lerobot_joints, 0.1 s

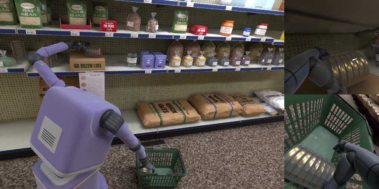R joints 60 14 -96 24 -145 31 -64, 561 -307 167, -9 23 -97, 54 -80 -24, 83, tips 17 -24 96, 26 105 98, 7 105 98. L joints 53 135 -10 103 119 -29 53, 592 474 1072, 64 -31 -71, -72 -55 -42, 83, tips 20 11 104, 26 -89 106, 7 -89 106. Torso joints 26. Camera -426 -884 1539, 72 51 -47, 62 -78 9
{"right_j1.pos": 59.8, "right_j2.pos": 13.9, "right_j3.pos": -96.3, "right_j4.pos": 24.1, "right_j5.pos": -145.5, "right_j6.pos": 31.2, "right_j7.pos": -64.2, "right_grip.pos": 100, "right_thumb_x.pos": 17.2, "right_thumb_y.pos": -24.1, "right_thumb_z.pos": 96.3, "right_index_x.pos": 26.3, "right_index_y.pos": 105.1, "right_index_z.pos": 98.2, "right_middle_x.pos": 7.2, "right_middle_y.pos": 105.1, "right_middle_z.pos": 98.2, "left_j1.pos": 52.9, "left_j2.pos": 134.9, "left_j3.pos": -9.9, "left_j4.pos": 103.2, "left_j5.pos": 119.4, "left_j6.pos": -29.0, "left_j7.pos": 52.6, "left_grip.pos": 100, "left_thumb_x.pos": 19.6, "left_thumb_y.pos": 10.9, "left_thumb_z.pos": 104.1, "left_index_x.pos": 26.3, "left_index_y.pos": -88.8, "left_index_z.pos": 106.4, "left_middle_x.pos": 7.2, "left_middle_y.pos": -88.9, "left_middle_z.pos": 106.4, "t1.pos": 25.7}

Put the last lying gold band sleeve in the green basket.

{"right_j1.pos": 60.8, "right_j2.pos": 18.3, "right_j3.pos": -97.1, "right_j4.pos": 33.4, "right_j5.pos": -148.6, "right_j6.pos": 35.2, "right_j7.pos": -59.7, "right_grip.pos": 100, "right_thumb_x.pos": 17.2, "right_thumb_y.pos": -27.1, "right_thumb_z.pos": 94.3, "right_index_x.pos": 26.3, "right_index_y.pos": 108.1, "right_index_z.pos": 96.2, "right_middle_x.pos": 7.2, "right_middle_y.pos": 108.1, "right_middle_z.pos": 96.2, "left_j1.pos": 53.0, "left_j2.pos": 134.6, "left_j3.pos": -8.7, "left_j4.pos": 102.6, "left_j5.pos": 120.1, "left_j6.pos": -30.4, "left_j7.pos": 51.9, "left_grip.pos": 83, "left_thumb_x.pos": 11.7, "left_thumb_y.pos": -19.1, "left_thumb_z.pos": 106.1, "left_index_x.pos": 26.3, "left_index_y.pos": -57.4, "left_index_z.pos": 105.3, "left_middle_x.pos": 8.2, "left_middle_y.pos": -71.9, "left_middle_z.pos": 108.4, "t1.pos": 25.6}
